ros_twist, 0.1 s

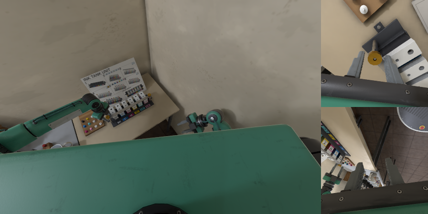R 316 -159 185, 4 67 -74, -82 -40 -41, 44. L 475 343 113, -1 0 -100, 93 -36 -1, 40. Base. Head -6 61. Camera 119 -6 826, 49 -5 -87, -11 -99 0

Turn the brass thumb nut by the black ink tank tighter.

right_twist: {linear: {x: 0.000, y: 0.000, z: 0.000}, angular: {x: 0.00, y: 0.00, z: 0.00}}
right_gripper: {position: 0.044}
left_twist: {linear: {x: -0.002, y: 0.001, z: -0.005}, angular: {x: -0.03, y: 0.01, z: 1.57}}
left_gripper: {position: 0.040}
cmd_vel: {linear: {x: 0.000, y: 0.000}, angular: {z: 0.00}}
head: {pan: 0.00, tilt: 0.00}
